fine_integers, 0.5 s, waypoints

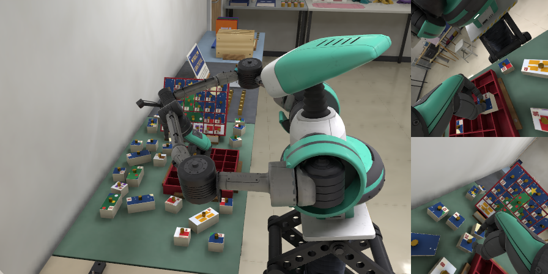R 583 -380 92, 1 1 -100, 18 -98 -1, 9, tips 15 30 124, 15 64 125, 7 44 74, -10 40 66, -21 39 59. L 412 -122 118, 13 -11 -99, 97 23 10, 1, tips 15 -35 124, 16 -58 125, 7 -44 68, -10 -41 61, -21 -39 55. Base. Camera 214 1015 826, 13 -88 -46, -99 -15 0
58252,-37993,9152,-31211,-2846,-168,922,1499,2979,12398,1505,6433,12507,652,4369,7394,-981,4024,6591,-2112,3928,5917,41151,-12201,11767,18474,23237,-60,102,1494,-3500,12444,1602,-5801,12528,674,-4402,6836,-982,-4073,6100,-2128,-3941,5524,0,0,0

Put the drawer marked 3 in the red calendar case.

58264,-37995,9150,-31212,-2849,-167,900,1511,2990,12401,1475,6343,12495,569,4385,7329,-986,4029,6506,-2086,3919,5920,40596,-12253,9946,19269,22557,-164,0,1524,-4034,12310,1683,-5250,12363,669,-4395,6815,-986,-4131,6039,-2112,-3990,5471,9,-5,0
